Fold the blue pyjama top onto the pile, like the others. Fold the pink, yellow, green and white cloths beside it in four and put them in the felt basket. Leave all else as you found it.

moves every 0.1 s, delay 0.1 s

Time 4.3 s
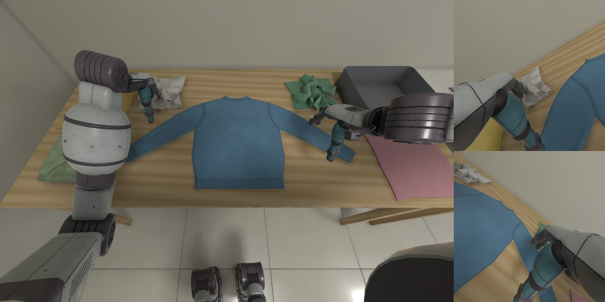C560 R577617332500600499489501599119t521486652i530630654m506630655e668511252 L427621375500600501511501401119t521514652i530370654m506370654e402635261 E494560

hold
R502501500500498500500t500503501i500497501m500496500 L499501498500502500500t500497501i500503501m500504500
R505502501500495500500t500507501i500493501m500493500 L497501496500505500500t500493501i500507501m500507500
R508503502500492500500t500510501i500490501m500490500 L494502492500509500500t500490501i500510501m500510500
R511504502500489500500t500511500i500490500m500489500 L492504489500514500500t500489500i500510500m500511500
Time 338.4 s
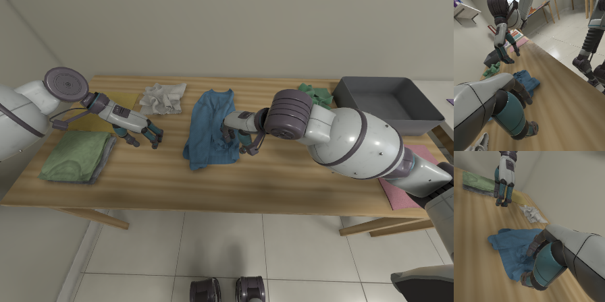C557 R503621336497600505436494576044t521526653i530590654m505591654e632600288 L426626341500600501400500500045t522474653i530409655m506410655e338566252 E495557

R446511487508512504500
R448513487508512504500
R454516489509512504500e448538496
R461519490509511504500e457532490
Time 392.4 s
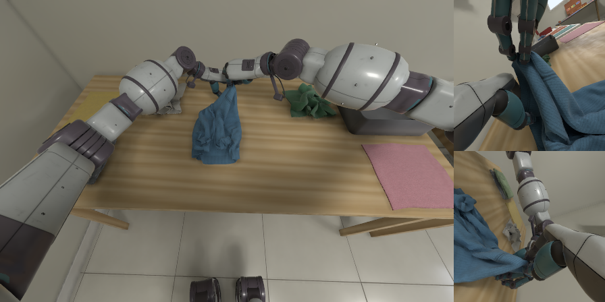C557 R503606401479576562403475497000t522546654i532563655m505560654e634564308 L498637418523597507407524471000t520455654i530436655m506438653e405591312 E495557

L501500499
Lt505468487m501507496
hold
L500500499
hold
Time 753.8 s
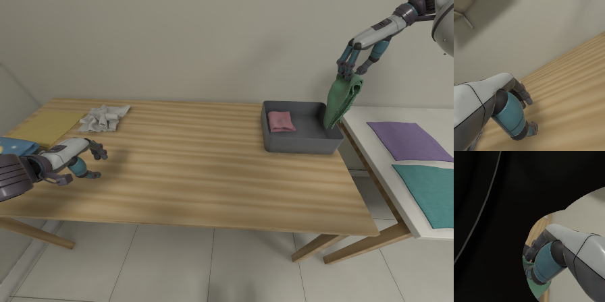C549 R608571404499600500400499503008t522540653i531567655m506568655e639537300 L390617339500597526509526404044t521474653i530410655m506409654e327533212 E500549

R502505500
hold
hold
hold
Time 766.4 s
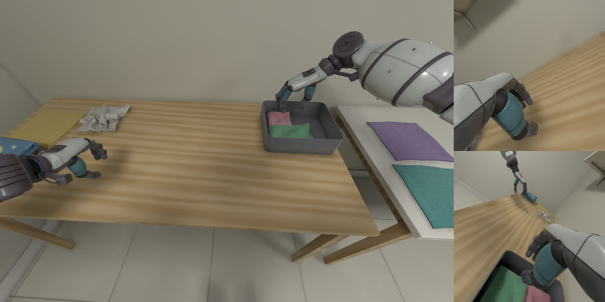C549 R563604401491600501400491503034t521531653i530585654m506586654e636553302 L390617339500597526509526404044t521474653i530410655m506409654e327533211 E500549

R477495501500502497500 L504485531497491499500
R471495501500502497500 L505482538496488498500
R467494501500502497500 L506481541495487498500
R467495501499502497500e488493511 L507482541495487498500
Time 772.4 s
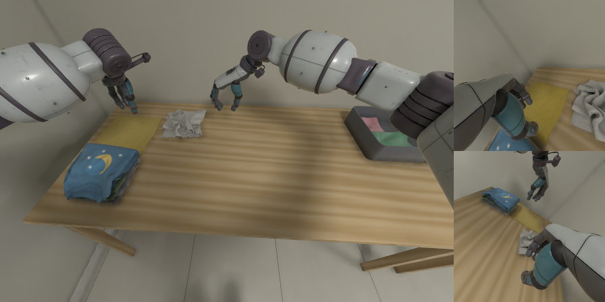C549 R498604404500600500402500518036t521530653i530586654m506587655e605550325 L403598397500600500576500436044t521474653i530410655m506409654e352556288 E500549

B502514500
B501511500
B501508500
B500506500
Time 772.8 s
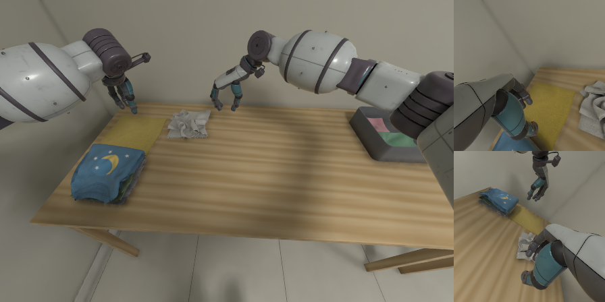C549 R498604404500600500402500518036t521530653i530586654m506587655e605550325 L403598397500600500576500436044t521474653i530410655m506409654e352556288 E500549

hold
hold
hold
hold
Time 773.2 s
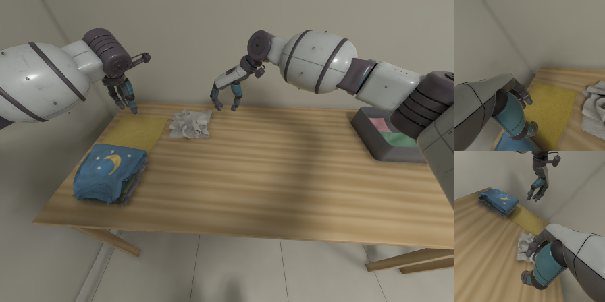C549 R498604404500600500402500518036t521530653i530586654m506587655e605550325 L403598397500600500576500436044t521474653i530410655m506409654e352556289 E500549

hold
hold
R492504504500498501500i500501500m500499500
R485509508500495501500t500504500i500497500m500496500
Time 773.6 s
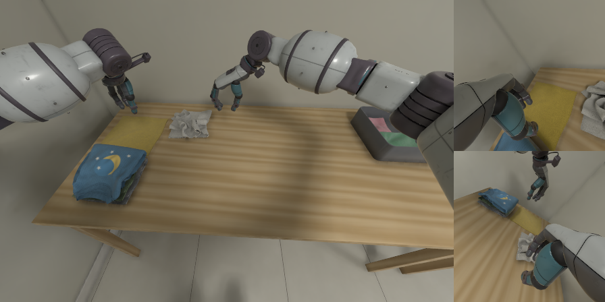C549 R498604404500600500402500518036t521530653i530586654m506587655e605550325 L403598397500600500576500436044t521474653i530410655m506409654e352556289 E500549

R477516512500491502500m500495500
R472521515501489502500t500504500i500496500m500495500
R471526514501489503500t500503500i500496500
R474527512501489503500t500501500i500499500m500499500e461516510
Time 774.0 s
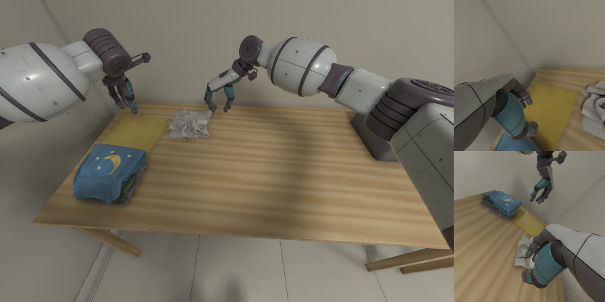C549 R488610409497600500400497506029t521533653i530583654m506582655e593556329 L403598397500600500576500436044t521474653i530410655m506409654e352556289 E500549

R479529509500491503500t501509498i500495499m500497499
R482530507501493502500t500501500i500499500m500499500
R485535505501496502500t500504499i500497499m500498499
R487535505500499502500t499496501i500502501m500501500
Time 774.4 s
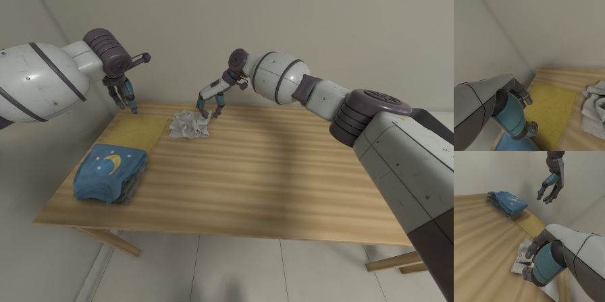C549 R479623413492600499401492492020t522539652i530579654m506579654e577564332 L403598397500600500576500436044t521474653i530410655m506409654e352556289 E500549

R491531503500500502500t500498501i500501501e486515499
R494522501i500501501
R498511500
hold
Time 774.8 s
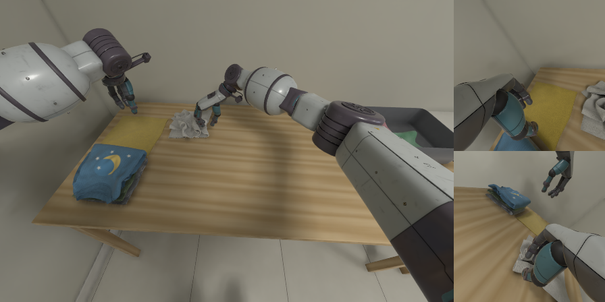C549 R474635414490599499401490491024t521536653i530581655m506580654e570570332 L403598397500600500576500436044t521474653i530410655m506409654e352556288 E500549

hold
hold
R500504500
R500507500
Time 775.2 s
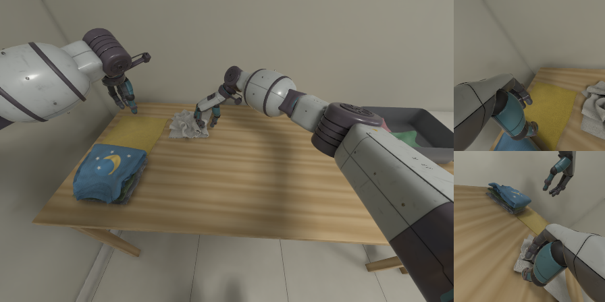C549 R474636414490599499401490491024t522536653i530580655m506580654e570571332 L403598397500600500576500436044t521474653i530410655m506409654e352556289 E500549

R499510500
R499512500
R498514499
R498514499
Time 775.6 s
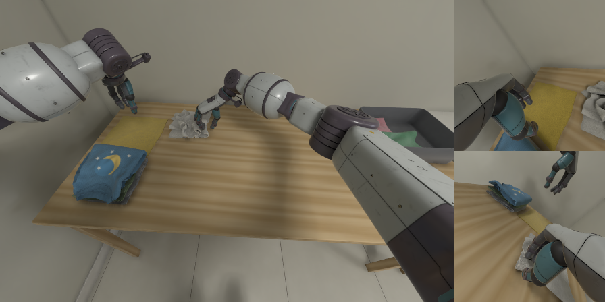C549 R474640414490599499401490491024t522536653i530580655m506580654e569573331 L403598397500600500576500436044t521474653i530410655m506409654e352556289 E500549

R498514499
R498513499
R498511499
R498508500
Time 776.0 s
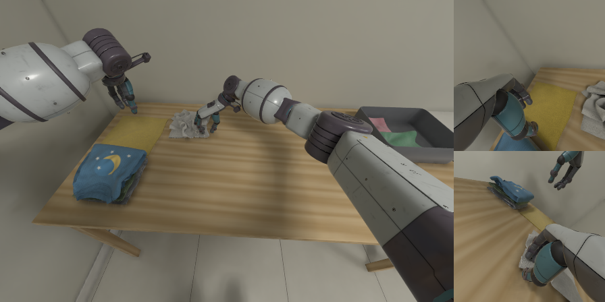C549 R473646414490599499401490491024t522536653i530580655m506580654e567576331 L403598397500600500576500436044t521474653i530410655m506409654e352556289 E500549

R499504500
hold
hold
R500501500t500504500i500496500m500498501
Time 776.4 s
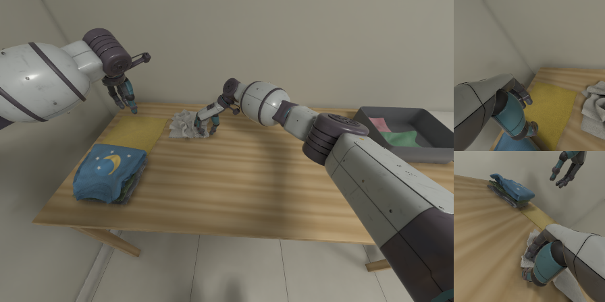C549 R472648414490599499401490491024t522536653i530580655m506580654e566577330 L403598397500600500576500436044t521474653i530410655m506409654e352556289 E500549

R500503500t500506500i500495500m500496501
Ri500495500m500496500
R500502500t500505500i500494500m500494500
R500502500t500505500i500494500m500494500
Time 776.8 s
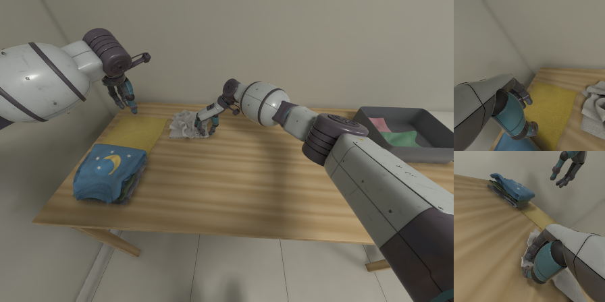C549 R472648414490599499401489491015t522541653i530576655m506577655e566578330 L403598397500600500576500436044t521474653i530410655m506409654e352556289 E500549

Ri500494500
R499502500t500505500i500493500m500494500
Rt500505500i500492499m500494499
Rt500505500i500491499m500494499
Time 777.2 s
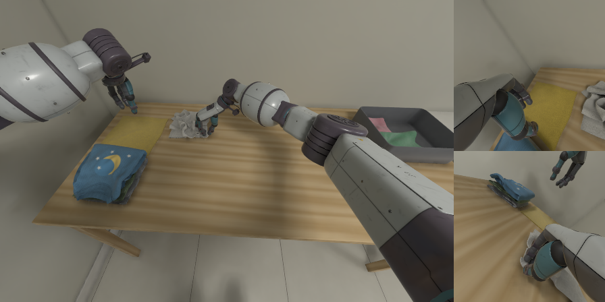C549 R472648414489599499401489491004t521546654i530570656m506571655e565578330 L403598397500600500576500436044t521474653i530410655m506409654e352556289 E500549

R500502500t500506499i500491498m500493499
Rt500502499
Ri499497499m500493499
R499503500t501510497i499493498m500497498
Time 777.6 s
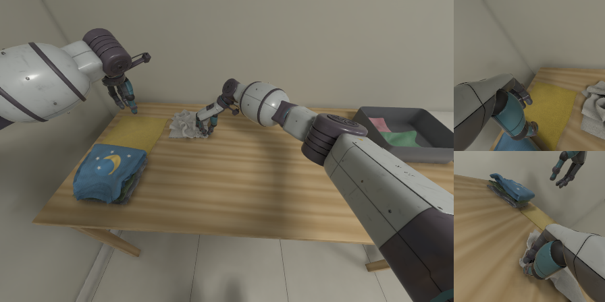C549 R472648414489599499401489491000t521545654i530566656m505566656e565578330 L403598397500600500576500436044t521474653i530410655m506409654e352556289 E500549

Rt502521493i499487495m501495496e500497501
Rt504531489i499480492m501492495
Rt504534487i499479491m501491495
hold
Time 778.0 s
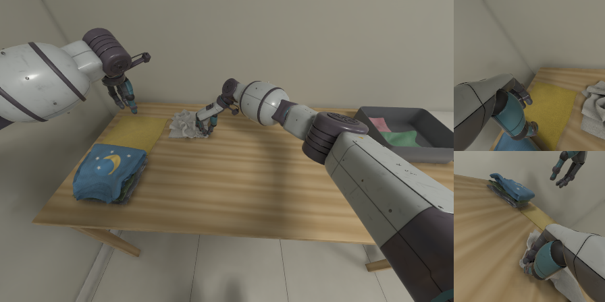C549 R471648413490599499401490491000t520548654i531562655m506566654e565577331 L403597397500600500576500436044t521474653i530410655m506409654e352556289 E500549

hold
hold
R500500500
R500497500
R501494501
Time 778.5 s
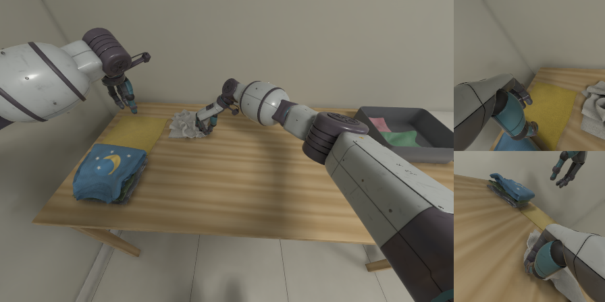C549 R472648413490599499401490491000t517549653i526559653m505567655e565577331 L403597397500600500576500436044t521474653i530410655m506409654e352556289 E500549

R502491500m502489495
R502489500
R503489499
R504490499
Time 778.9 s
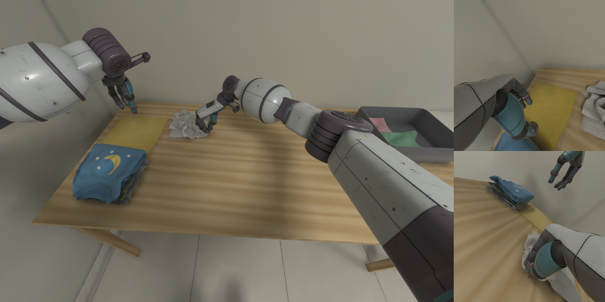C549 R472644413490599499401490491000t517549653i526559653m506567655e567575331 L403597397500600500576500436044t521474653i530410655m506409654e352556289 E500549

R505491499
R504492499
R504494499
R502497500
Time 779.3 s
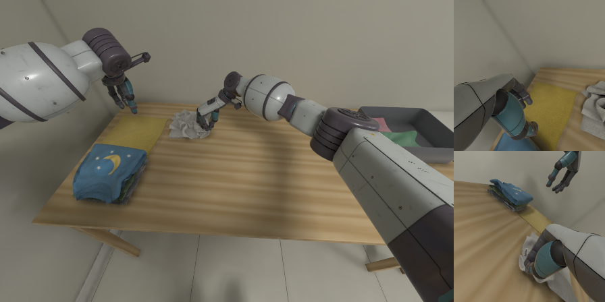C549 R474640413490599499401490491000t517549653i526559653m506567655e570574331 L403597397500600500576500436044t521474653i530410655m506409654e352556289 E500549

hold
hold
hold
R503498499500501500500 L502504502500499500500
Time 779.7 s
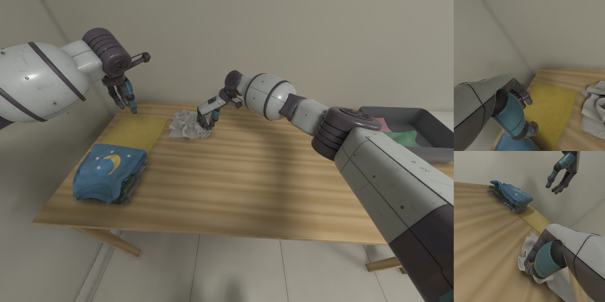C549 R475640413490599499401490491000t517549653i526559653m506567655e571573331 L403597397500600500576500436044t521474653i530410655m506409654e352556289 E500549

R507495498500503500500 L504508504500497500500
R512492499500504500500 L506514506500495500500
R515491499500505501500e523493497 L508517508500493500500
R517491499500506501500e525493496 L509519509500493500500
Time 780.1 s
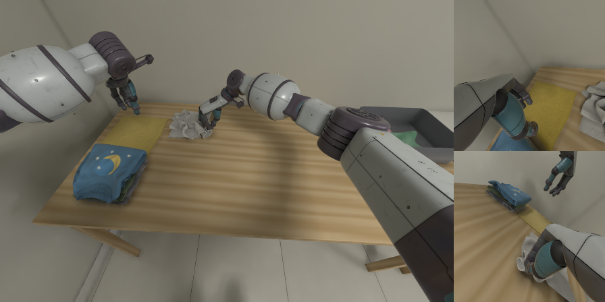C549 R477638412490599500401490494000t517549653i526559653m506567655e575573330 L404601398500600500579500439044t521474653i530410655m506409654e354558291 E500549

R517491498500505500500 L509518509500493500500
R517492498500505500500 L509517509500493500500
R517494500499505500500 L510517509500493500500
R517495500499505501500 L511517509500493500500
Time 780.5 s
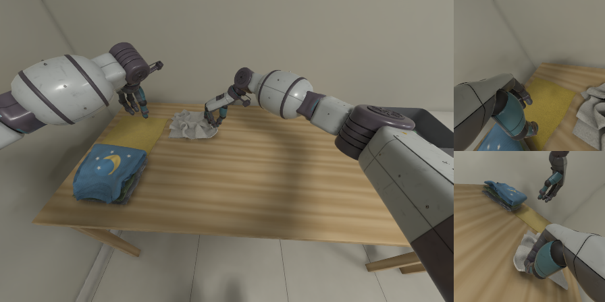C549 R484634412490599501401490502000t517549653i526559653m506568655e586570328 L408608402501600500585499448044t521474653i530410655m506409654e360562296 E500549

R516495500500505501500 L511517509500493500500
R517496500500505500500 L512516508500493499500e516506513
R517496500500505500500 L513515508500493499500
R518496501500505500500 L512514508500493499500
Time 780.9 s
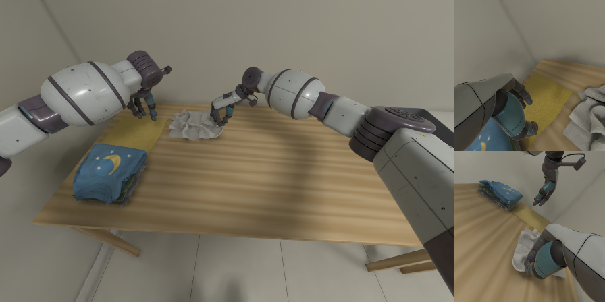C549 R491632412489599501401489510000t517549653i526559653m506568655e593570326 L413616406502600499590498457044t521474653i530410655m506409654e366566302 E500549

R517497500500505500500 L513516508499493499500
R518497501500505500500e517494495 L514515509500493499500
R518497501500505500500 L514515509500493499500
R519498501500505500500 L515515508500493499500
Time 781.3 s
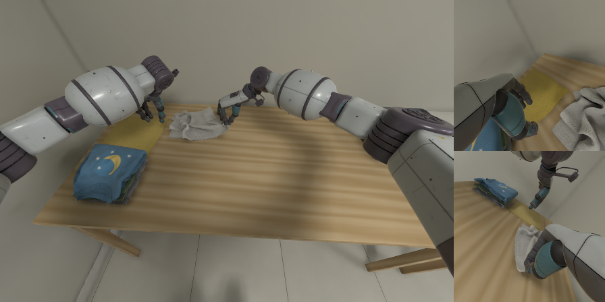C549 R499631412489599502402489517000t517549653i526559653m506568655e600568323 L418622410504600499594496467044t521474653i530410655m506409654e374570307 E500549

R517498500500505500500 L515513507500493499500
R515499501500504500500 L512511506500495500500
R510499500 L509507505500496500500
R505500500500501500500 L505504502
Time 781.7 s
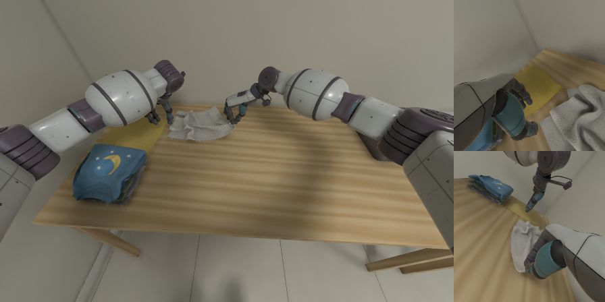C549 R506630413490599503404489524000t517549653i526559653m506568655e607567321 L424628413505600499597495476044t521474653i530410655m506409654e382573312 E500549

hold
hold
hold
hold
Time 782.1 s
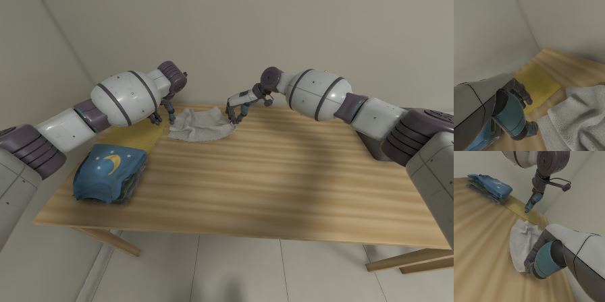C549 R507630413490599503404489525000t517549653i526559653m506568655e608567320 L426629413505600499597495478044t521474653i530410655m506409654e384574313 E500549

hold
hold
L501504500e501498501
L502508501
L503513501500501500500
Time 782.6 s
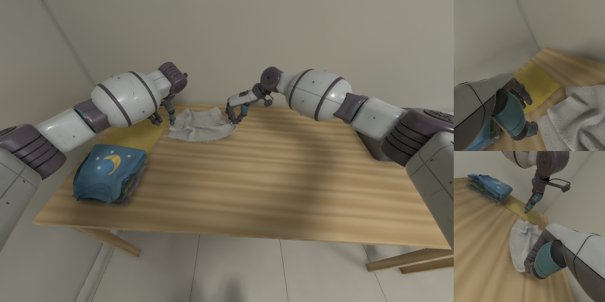C549 R507630413490599503404489525000t517549653i526559653m506568655e608567320 L426630413505600499597495478044t521474653i530410655m506409654e384574313 E500549

L504517501
L504519501500501500500
L503519501500501500500
L502518500500501500500
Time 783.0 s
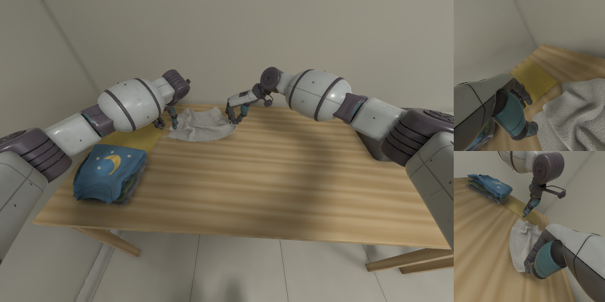C549 R507630413490599503404489525000t517549653i526559653m506568655e607567320 L427637414505600499597495476044t521474653i530410655m506409654e385577313 E500549

L501518500
L500519500e501505499
L500519500
L500514500
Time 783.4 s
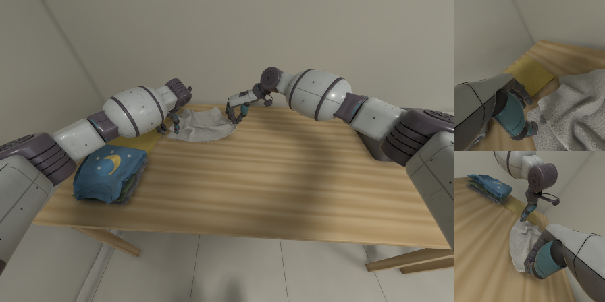C549 R507630413490599503404489525000t517549653i526559653m506568655e608567320 L428645414505600498597495476044t521474653i530410655m506409654e387580313 E500549

L500510500
L500505500
hold
hold
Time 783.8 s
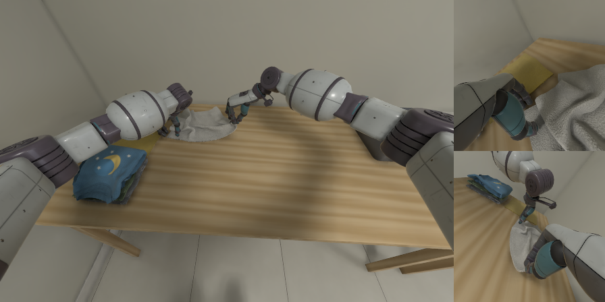C549 R507630413490599503404489525000t517549653i526559653m506568655e608567320 L428649414505600499597495476044t521474653i530410655m506409654e388581312 E500549

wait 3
L501501501
hold
hold
L500501500
hold
L500501500500501500500
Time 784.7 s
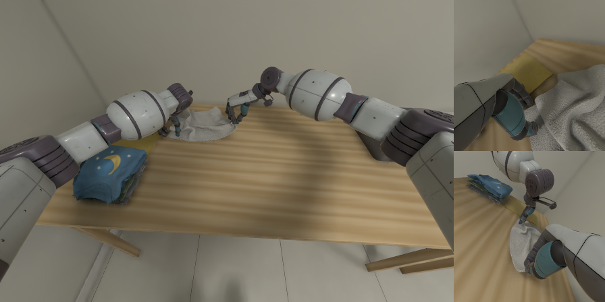C549 R507630413490599503404489525000t517549653i526559653m506568655e608567320 L428649414505600499597495476044t521474653i530410655m506409654e388581312 E500549

L500502500500501501500
L500503500500500501500
hold
L500503500
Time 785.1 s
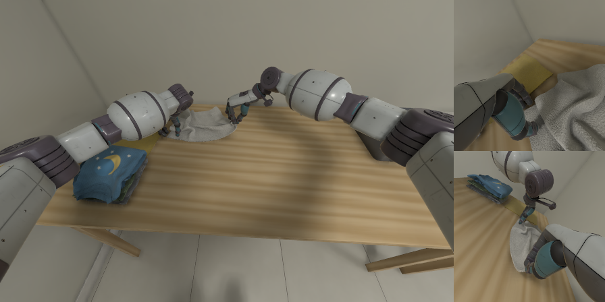C549 R507630413490599503404489525000t517549653i526559653m506568655e608567320 L428649414504600499597496475044t521474653i530410655m506409654e388581313 E500549

L500503500500500500500
hold
hold
L501503500t500496500i500503500m500503500
L502503500t500495500i500505500m500505500
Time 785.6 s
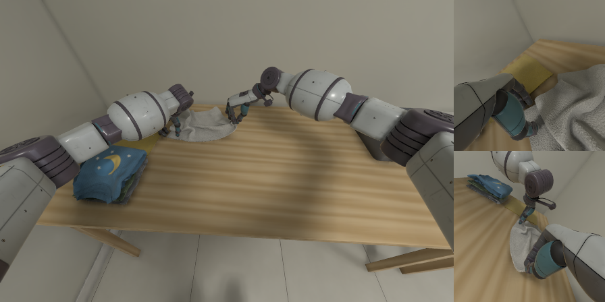C549 R507630413490599503404489525000t517549653i526559653m506568655e608567320 L428649414504600500597496475044t521474653i530410655m506409654e388582313 E500549

L503503499
L503504499t500496500i500505500m500505500
L503504499t500497500i500505500m500505500
L503504499t500497500i500506500m500505500
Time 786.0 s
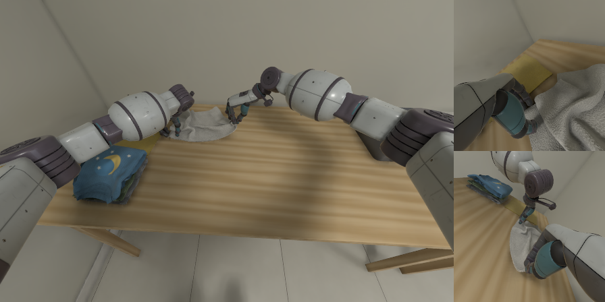C549 R507630413490599503404489525000t517549653i526559653m506568655e608567320 L429649414503600500597497475035t521470653i530413655m506415654e388582313 E500549

L503504499t500497500i500506500m500505500
L503504499t500497500i500507499m500505500
L504504499t500496500i500507499m500505500
L504504499i500507499m500505500
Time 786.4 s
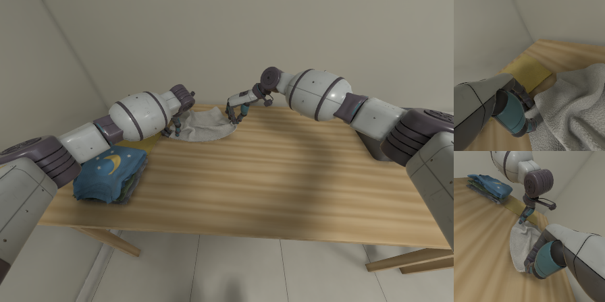C549 R507630413490599503404489525000t517549653i526559653m506568655e608567320 L430649414503600500597497475025t521466653i530419655m506422654e389582313 E500549

L503503499t500497500m500505500
L503503499t500497500i500504500m500505500
L503503499i500504500m500505500
L503503499t500497500m500505500
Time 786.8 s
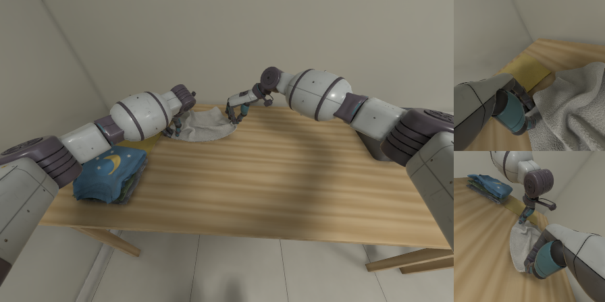C549 R507630413490599503404489525000t517549653i526559653m506568655e608567320 L431649413504600499597496475014t521461653i530424654m506428654e389582313 E500549

L503503499t500497501i500504500m500505500
L503503499i500504500m500505500
L503503499t500497500i500504500m500506499
Lt500496500i500505500m500506500
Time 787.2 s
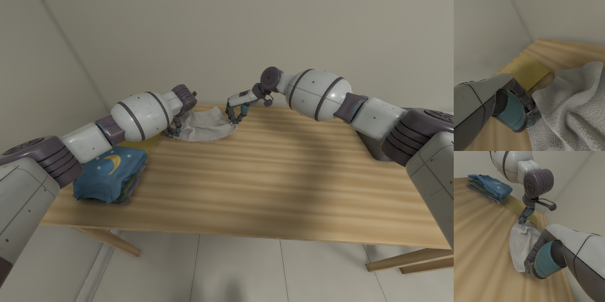C549 R507630413490599503404489525000t517549653i526559653m506568655e608567320 L432649413504600499597496475006t522457653i530428655m506433655e389582313 E500549

Lt500495500i500505500m500506499
Li500506500
Lt500499500i500507500m501502499
Lt500499499i500508499
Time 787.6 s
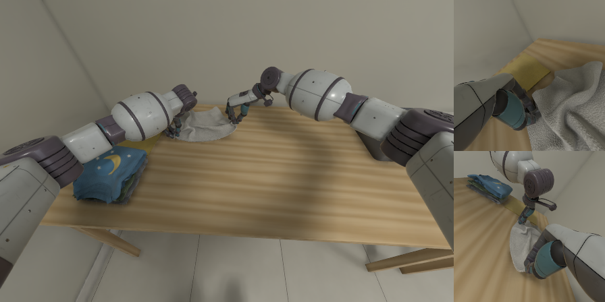C549 R507630413490599503404489525000t517549653i526559653m506568655e608567320 L432649413504600499597496475003t522456654i530431656m505436656e390582313 E500549

L501503500t500490497i500508497m501505498
R501500500 L502499499t502478493i499513494m500509496
R502499499 L502492499t503468488i499517491m501512494
R504497498 L502483499500502501500t503466487i499517491m501511494e495490501
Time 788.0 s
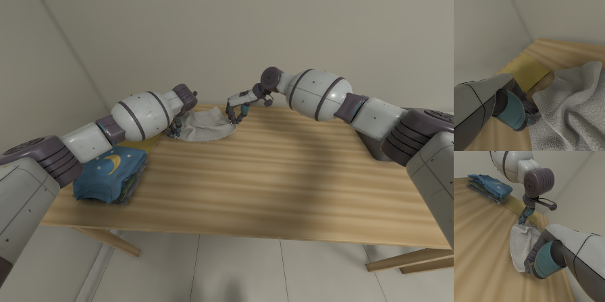C549 R508630413490599503404489525000t517549653i526559653m506568655e608567320 L433648413504600499597496475000t521457654i529437655m506438655e390582313 E500549

R506496497500501500500 L502475498500504501500i499518491
R507495496 L502472497500506501500
R508494495500501500500 L502474495500507501500
R508493496500502500500 L501474496500508501500
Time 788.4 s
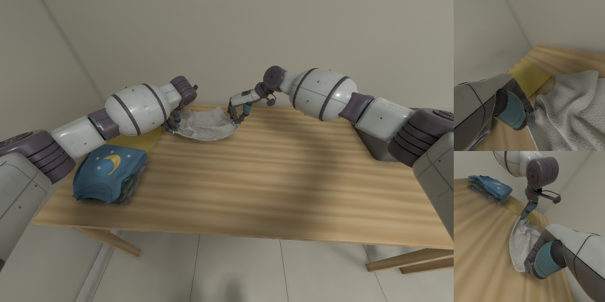C549 R510628411490599503404489526000t517549653i526559653m506568655e610566319 L433638412502600499595498469000t521454653i525434655m506438655e387578313 E500549

R507493496 L502474496500509501500e488486497
R506493495499501500500 L502474495500508501500e488485498
R507492496500501500500e509492497 L502474494501508501500e488487497
R508488494501502500500 L503475494501508501500e488489496
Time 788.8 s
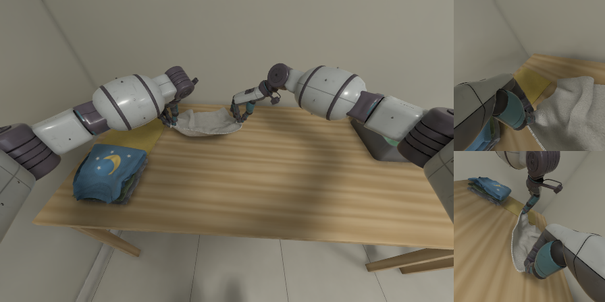C549 R513625409490599503405489528000t517549653i526559653m506568655e614564317 L434627410500600500590500457000t521454653i525434655m506438655e382572312 E500549

R510481492501502500500 L504474494502508500500e488489495
R511478491501502500500 L505475493503508500500e488490494
R510477491502502500500 L506475493503508500500e488490494
R509477492502502500500 L506476492503508500500e489490495
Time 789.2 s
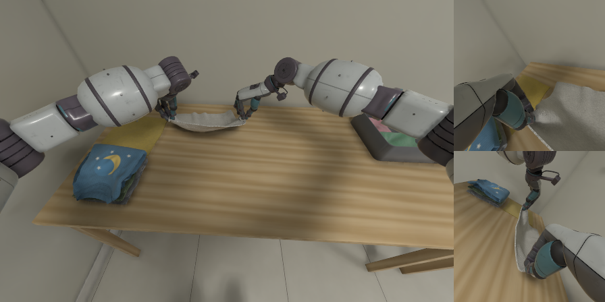C549 R517617406490599506406489531000t517549653i526559653m507568655e621560314 L436616407500600504585502447000t521454653i525434655m506438655e377568310 E500549

R508476492502502500500 L507477492503509500500
R506474493502502500500m500488494 L507476492503509501500
R505473493 L507477492502508501500
R503477495501501500500 L507481493502506500500
